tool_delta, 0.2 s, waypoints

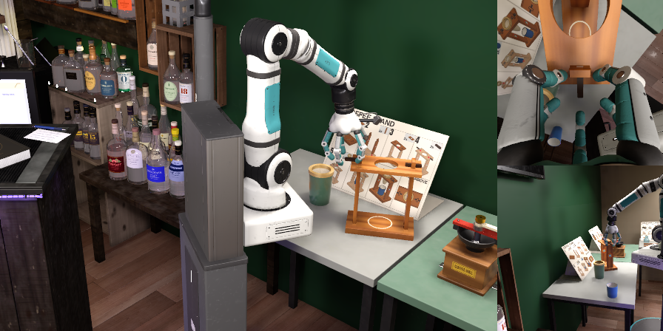R 316 861 1864, 11 99 -3, -91 9 -41, 74, tips 0 -45 147, 43 -14 147, 26 36 147, -26 36 147, -43 -14 147. Base. Camera 1110, 0 43 90, 100 -1 0

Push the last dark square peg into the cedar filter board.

R514482503500500500501t500500500i500500500m500500500r499501500l500500500 B500500500
